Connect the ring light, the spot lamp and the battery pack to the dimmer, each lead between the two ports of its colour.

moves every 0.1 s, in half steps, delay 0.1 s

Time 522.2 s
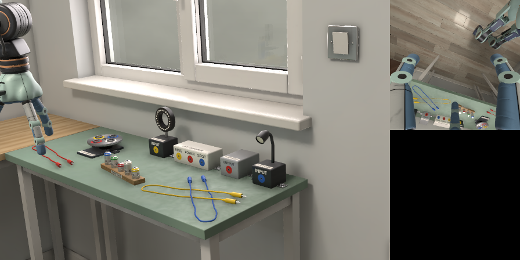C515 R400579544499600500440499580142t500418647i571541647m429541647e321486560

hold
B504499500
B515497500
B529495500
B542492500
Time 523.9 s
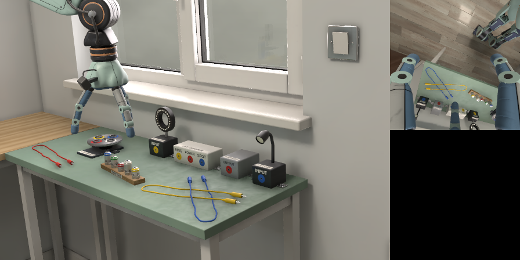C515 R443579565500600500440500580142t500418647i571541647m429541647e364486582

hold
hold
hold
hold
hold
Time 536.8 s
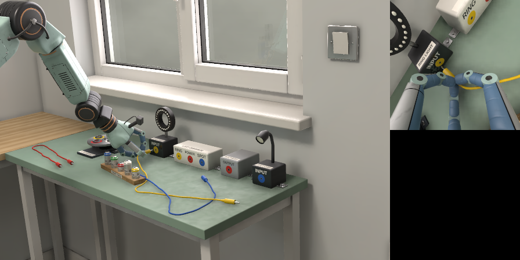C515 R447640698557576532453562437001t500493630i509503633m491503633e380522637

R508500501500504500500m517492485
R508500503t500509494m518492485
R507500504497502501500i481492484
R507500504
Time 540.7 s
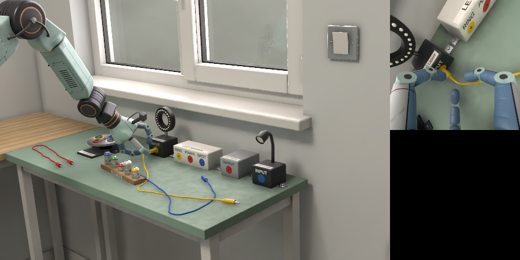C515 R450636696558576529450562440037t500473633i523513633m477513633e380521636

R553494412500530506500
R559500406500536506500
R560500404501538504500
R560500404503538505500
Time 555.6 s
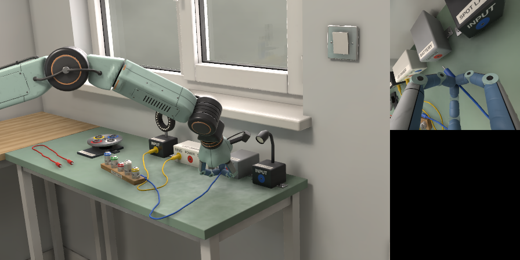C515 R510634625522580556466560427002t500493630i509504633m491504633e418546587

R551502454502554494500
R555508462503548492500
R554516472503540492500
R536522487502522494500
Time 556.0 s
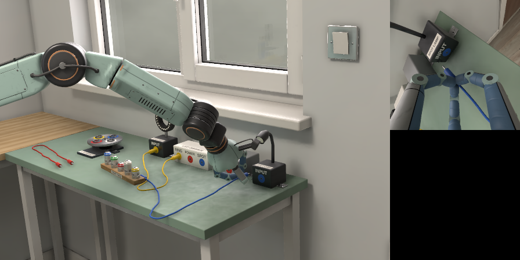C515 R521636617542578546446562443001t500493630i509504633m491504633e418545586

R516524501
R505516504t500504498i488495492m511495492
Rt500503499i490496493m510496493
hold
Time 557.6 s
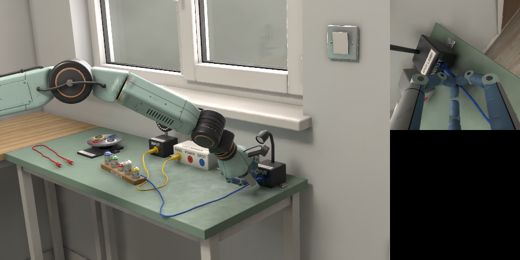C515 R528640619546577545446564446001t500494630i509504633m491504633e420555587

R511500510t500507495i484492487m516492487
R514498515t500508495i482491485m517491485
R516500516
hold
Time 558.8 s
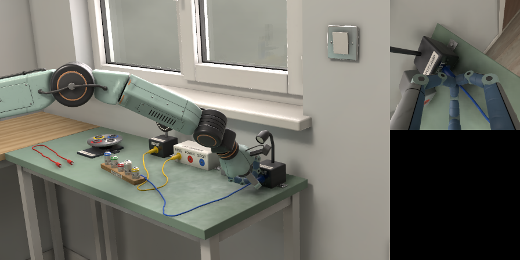C515 R529640620546577545446564446000t500494630i508504634m491503634e421557588

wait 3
R499500497
hold
Rt500506495i485493488m515493488
Rt500506496i486493489m514494489
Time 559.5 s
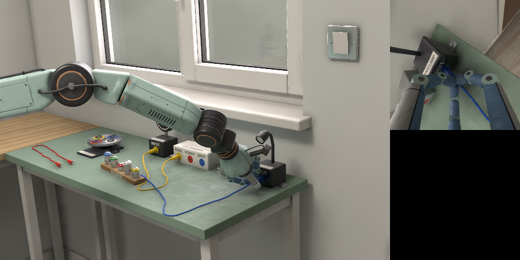C515 R529640620546577545446564446000t500494631i508504634m491503634e421557588

hold
hold
hold
hold
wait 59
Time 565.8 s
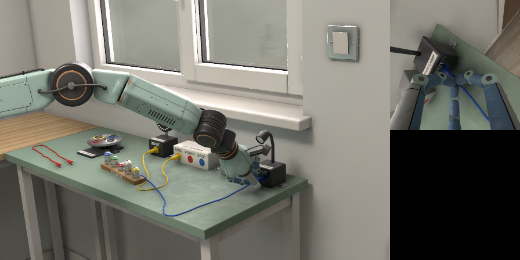C515 R529640620546577545446564446000t500494631i508504634m491503634e421557587

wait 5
Rt500502497i491496492m509496492
Rt500493500i501502496m499502496
Rt500486503i509507499m491507499
Rt500486503i511508500m490508500
R498498499
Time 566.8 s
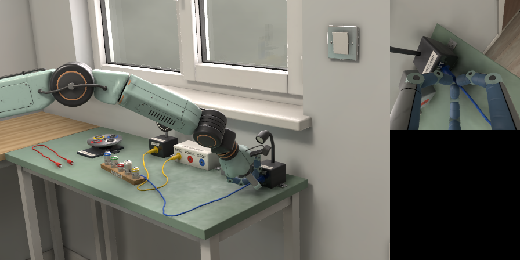C515 R529640620546577545446564446014t500484632i512507631m487507632e421557588

Ri504502501
R500500500
hold
R494496494
R485488489
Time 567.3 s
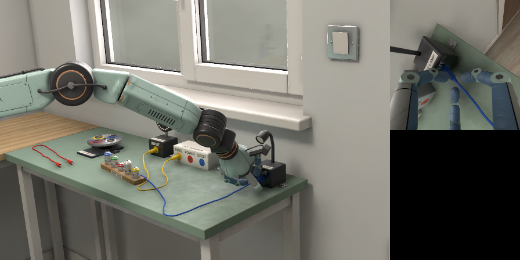C515 R529640620546577545446564446028t500478633i519511633m481511633e421556587

R470476490495494503500
R451470496490486505500
R427478503483470507500
R408492509477456507500
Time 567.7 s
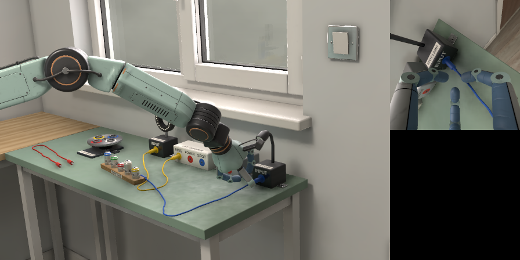C515 R520635618541580544449560439028t500478633i519511633m481511633e417542588

R399500512475448506500
R398500514477446505500
R401502513480444504500
R401502513484442505500
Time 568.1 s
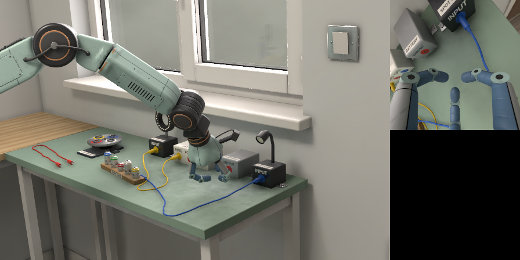C515 R500634621524588542472548417028t500478633i519511633m481511633e412532590

R401504511485442506500
R406506510487442506500
R407510513490446509500
R410514512492452512500
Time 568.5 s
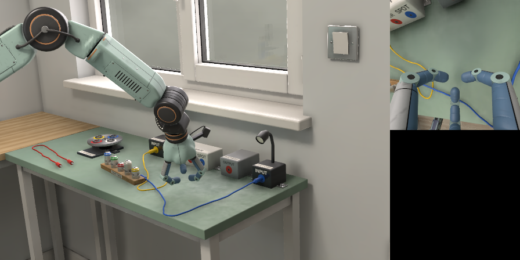C515 R476635624502593538514537408028t500478633i519511633m481511633e407523594

R430518508495468509500
R456518504498488506500
R480512502499498504500
hold
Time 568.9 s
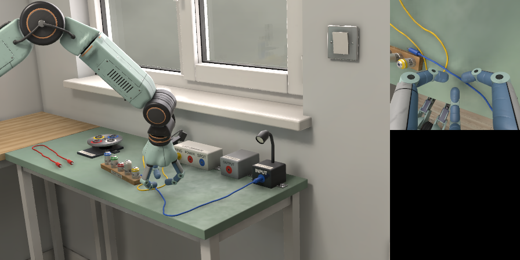C515 R463639625490594534529535411028t500478633i519511633m481511633e405521596

hold
R500500500
Rt500506499i496498500m504498500
R500504500
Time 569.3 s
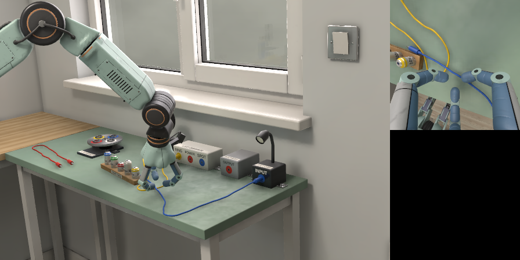C515 R462639625489594534529535411028t500478633i518511633m481511633e405522596

R502510501t500505500i495497500m504497500
R502512501t500500499i498499499m502499499
R502512501500498500500t500508495i488493492m512493492
R500514500t500502498i495497497m504497497
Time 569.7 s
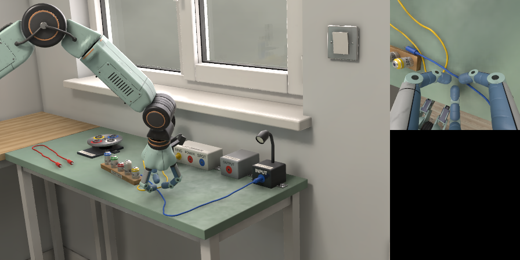C515 R462641625489594534529535411017t500484632i514508632m486508632e406523596

R500518500t500509495i488493491m512493492
R500516500t500497503i505503504m496503504
R500514500m495503505
R500510500
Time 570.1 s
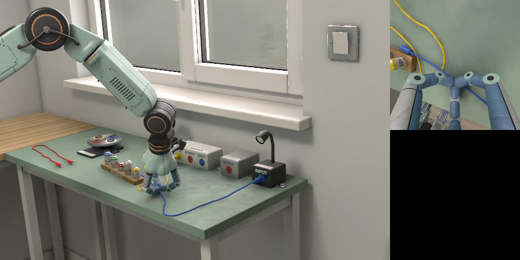C515 R462644625489594534529535411005t500488630i508504629m491505629e407525596

R500508500
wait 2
Rt500505500i497499501m503499501
hold
Rt500505500i497499501m503499501
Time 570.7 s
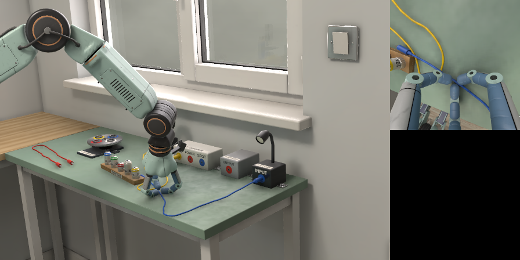C515 R462645625489594534530535411010t500486632i511506632m489506631e408526596

Rt500504500i496498501m504499501
Rt500504500m504499501
Rt500505500i496498501m504499501
Rt500505500i496498500m504498500
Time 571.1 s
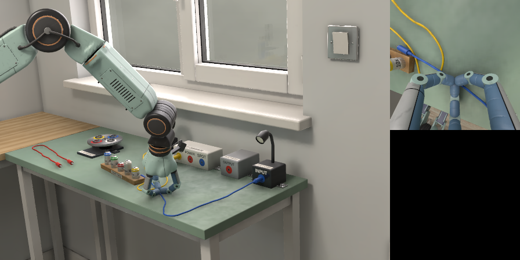C515 R462645625489594534530535411000t500492633i507504632m493504632e408526596

R499506502t500506500i495498500m505498500
Rt500504497i495498497m505498497
Rt500510492i488494490m512494490
Rt500515488i482490484m518490484
Rt500516487i480489482m520489482
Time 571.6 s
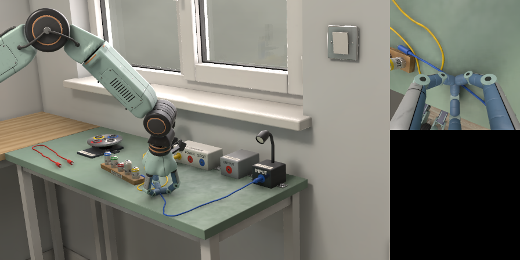C515 R463645625489594534530535411000t500494634i507504634m493503633e408526596

hold
hold
hold
R503506499
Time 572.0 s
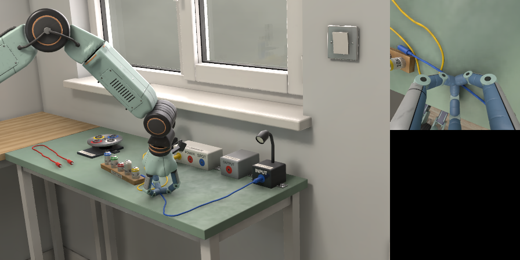C515 R463645625489594534530535411000t500495634i507503633m493503633e408526596

R510506495
R522506484
R534506475
R542506468
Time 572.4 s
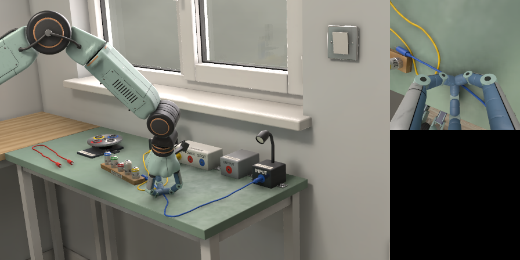C515 R465645623489593534530536411000t500495634i507503633m493503633e409527596

R546506465
R548506463
R548506463
R549506462
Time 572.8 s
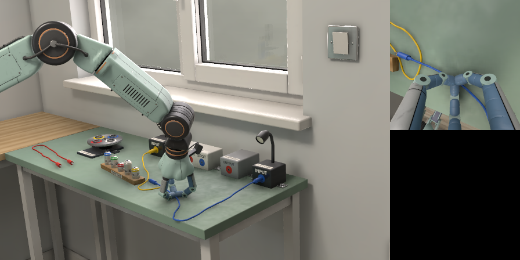C515 R475645616489593534529536411000t500495634i507503633m493503633e413533591

R546506465
R534506474
R523506480
hold
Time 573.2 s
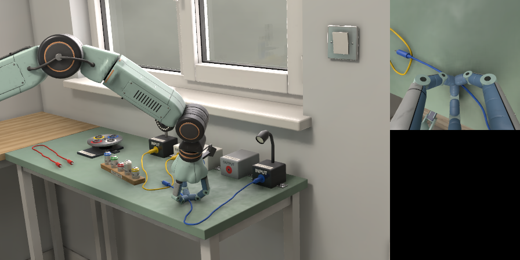C515 R484645609489593534530536411000t500495634i507503633m493503633e417541587

R506506496
hold
hold
hold
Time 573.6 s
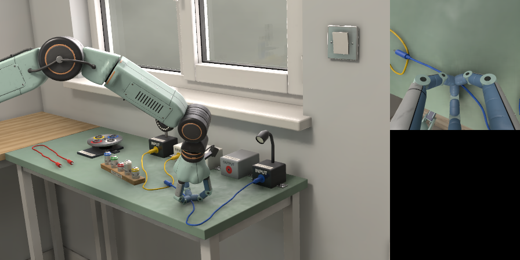C515 R484645609489593534530536411000t500495634i507503633m493503633e417542586

R507506492
R514506484
R523506476
R526506473
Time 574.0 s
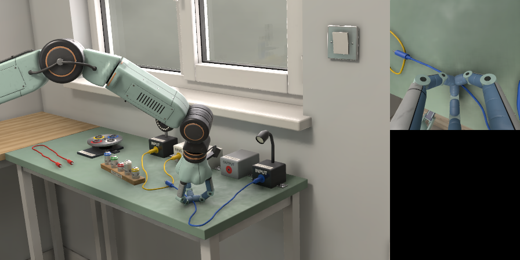C515 R486645607489593534530536411000t500495634i507503633m493503633e417543586

R524506472
R522504473
R517504480
R513506487
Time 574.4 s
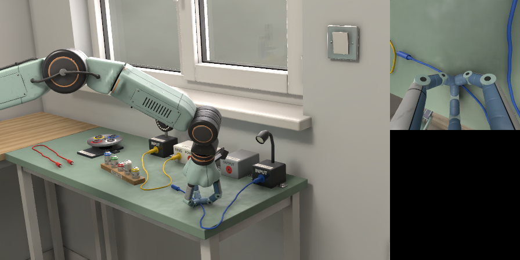C515 R491645602489593534529536411000t500495634i507503633m493503633e419548582

R507506492
hold
hold
hold
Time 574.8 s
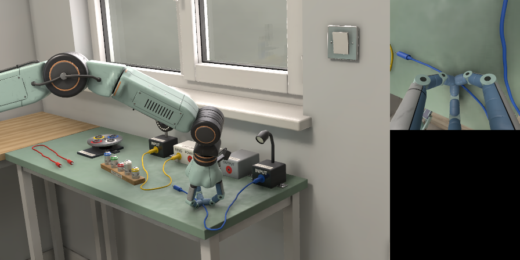C515 R492645601489593534529536411000t500495634i507503633m493503633e420550581

R501504498t500512489i483492485m517491485
R501502498t500499496i495499493m504499493
Rt500485499i510507498m489507498
Rt500480500i516511500m484511500
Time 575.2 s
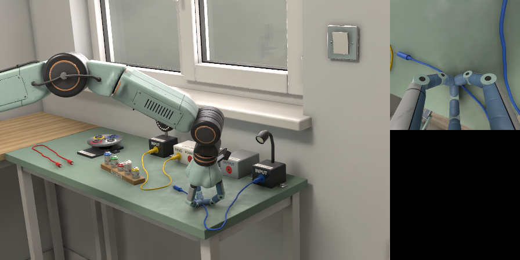C515 R492645600489593534529536411003t500490632i508504631m492504630e420550581

R500496500i516510502m484510502
R499492502t500492500
R496486505i506504501m493504502
R494476511501500503500i501501500m498502501
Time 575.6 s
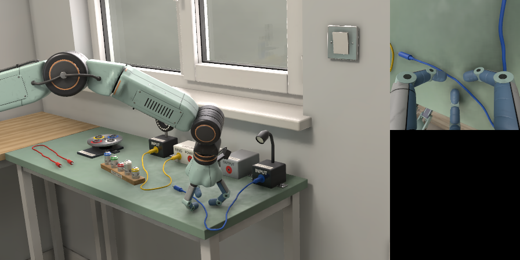C515 R492644601489594534529535411036t500474633i523513633m477513632e420550581

R489464521507494504500m501500500
R482458536515484507500
R468468557521474511500
R458486575527470513500
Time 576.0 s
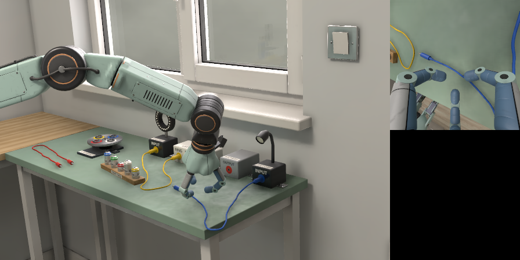C515 R487636609480589541537546419038t500474633i523514633m477514633e419547583

R462506569525474513500
R471520554518482510500
R482520534509490505500
R489514520
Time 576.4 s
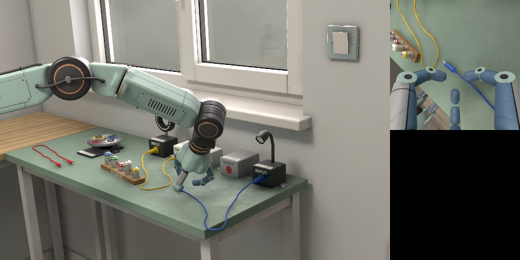C515 R481638621468581549544558431038t500474633i523514633m477513633e420553586

R496506507
hold
hold
R499504502502500501500t500505500i496498500m504497500
R496506505
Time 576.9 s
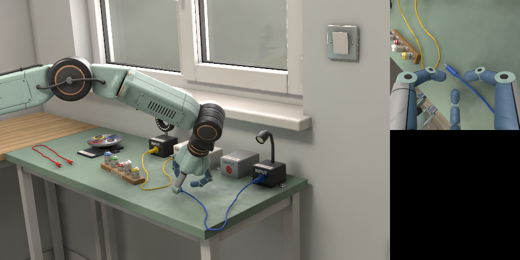C515 R480639623468581549544558432038t500474633i523514633m477513633e420554588

R495510509t500504500i496497500m504497500
R494512511500498500500t500503500i496497500m504498500
R494514511t500503500i496497500m504498500
R495512509t500503500i496498500m504498500
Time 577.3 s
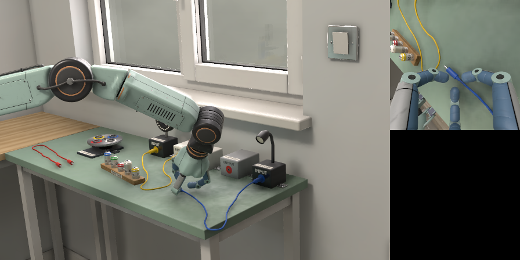C515 R479641625467581549545559433025t500480633i518510633m482510633e420555589

R496512505t500504500i496498500m504498500
R499512502502500501500t500504500i496498500m504497500
R500510500t500504500i496498500m504497500
R500508500t500504500i496498500m505497500
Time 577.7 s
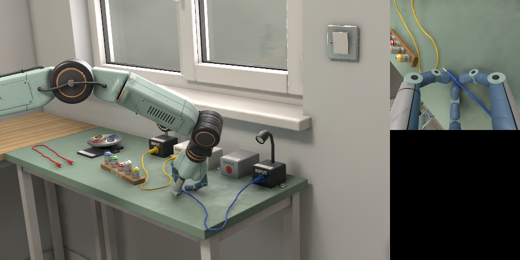C515 R478644626467580550545560433016t500484633i514508633m486508633e420556589

Rt500504500i496498500m505498500
Rt500502500i495498500m505499500
Rt500499500i495498500m500501500
Ri498499500
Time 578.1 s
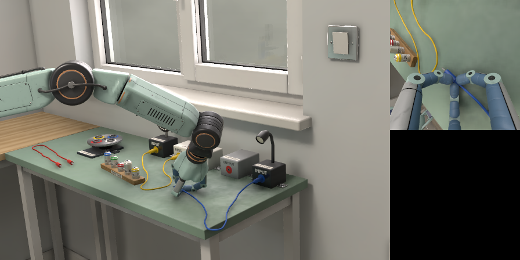C515 R478644625467580550545560433007t500487633i509505633m490504633e421557589

Rt500504497i496498496m506498496
hold
Rt500504498
R499498502i494498496m507498496
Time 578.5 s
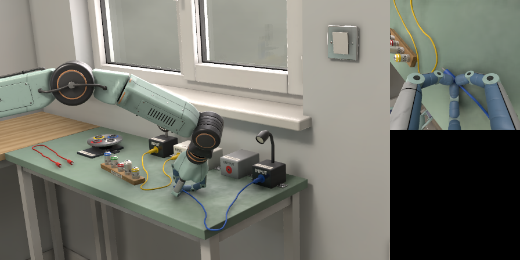C515 R478644625467580550545560433006t500488631i509504633m490504633e421557589

R499490502i493497495m508497495
R500478506i492497494
R501468511503504499500t500503499i492496494m509496494
R502466520507522498500t500503499i491497494
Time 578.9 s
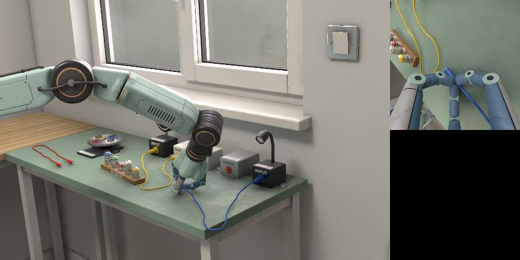C515 R478642626467580550545560433003t500490630i509503632m491503632e420555589

R503470528511540499500m509497494
R504480533513550500500
R503488535513554500500i491497494
R502492537510554501500t500503499m510497493
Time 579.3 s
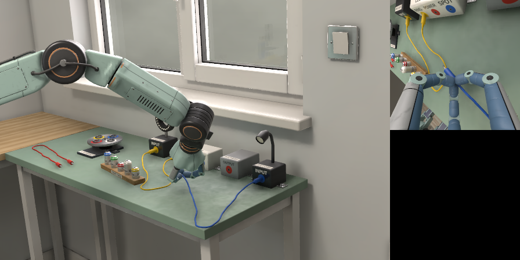C515 R479636632482577562527564428002t500492629i509503632m491503632e417542590

R504494537506552502500m510497494
R504496537503552503500i490496493m511496493
R504498539501554503500t500504498i488495492m512495491
R503500541499554502500t500505497i487495490m513495490
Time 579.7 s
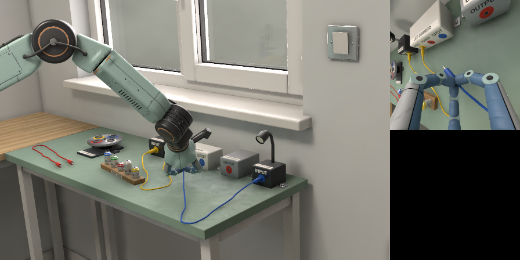C515 R481634642511573567492568427002t500492630i509503633m491503633e410529595

R504500544499554504500
R504500544499554504500
R504502544496552505500
R506510546494550504500
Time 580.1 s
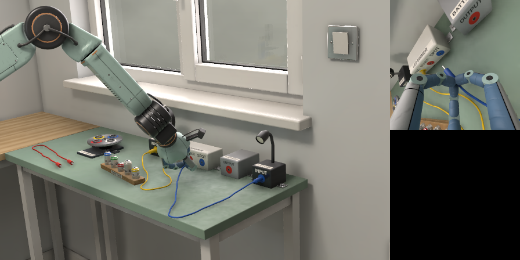C515 R483635649532574559465567435002t500492630i509503633m491503633e405524601

R506516544494542504500
R504520531497524503500
R506522515500508500500t500504498i488495491m512495491
R504514506t500502499i490496493m510496493
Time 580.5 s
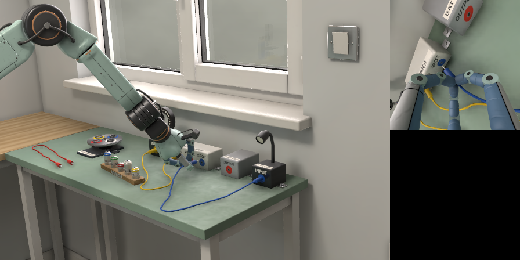C515 R484639658545578544444563446002t500493630i509503633m491503633e402525611

hold
hold
hold
R504502501503498499500t500504498i489496492m512496492
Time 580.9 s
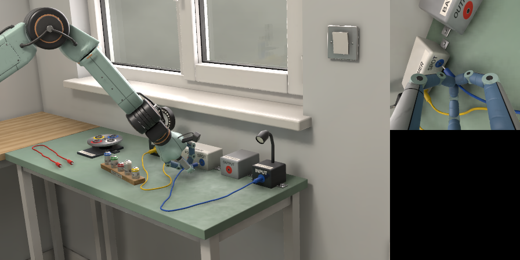C515 R485640658546577544445564446002t500492630i509503633m491503633e403526611

R505504504504498495500t500505498i488495491m513495491
R506502506504498495500m513495490
R506500506503498497500t500505497i487494490
R507500504m514494490
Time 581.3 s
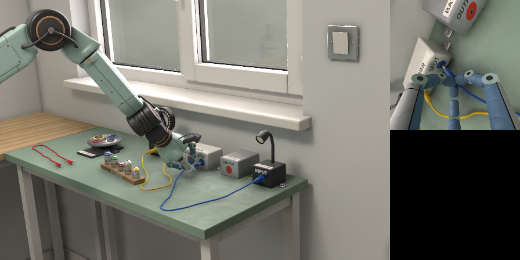C515 R486640659547575547447566447001t500493630i509503633m491503633e403527611

R504500506
R504500506
R504500506
R508500507
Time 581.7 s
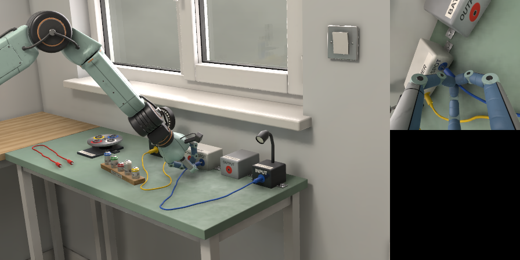C515 R487640660547575547447567447001t500493630i509503633m491503633e404528611

R509498510t500506497i486494490m514494489
R511500512t500507496i484493488m516493487
R513502513t500508495i483492486m517492485
R515500513t500508495i482491485m518491485
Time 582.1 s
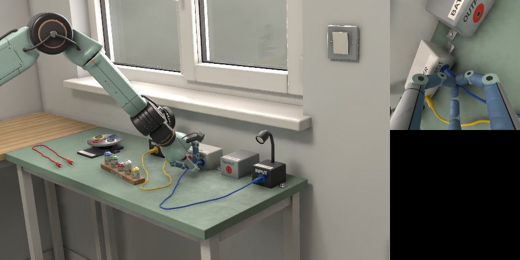C515 R489640662547575547447567447001t500494630i509505633m491504633e404529612

R515500513i482490485
R515500513
R509500510
R505500504
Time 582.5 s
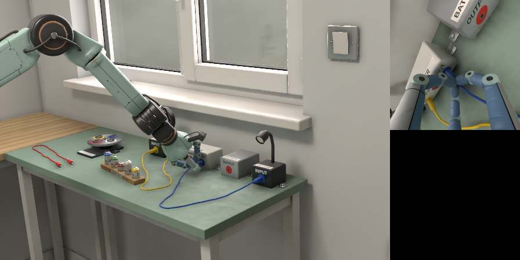C515 R489640663547575547447566447001t500495630i508505633m491505633e405530612

R500502500
R499502497
R497502497
R497500497t500506495i484491486m517491486
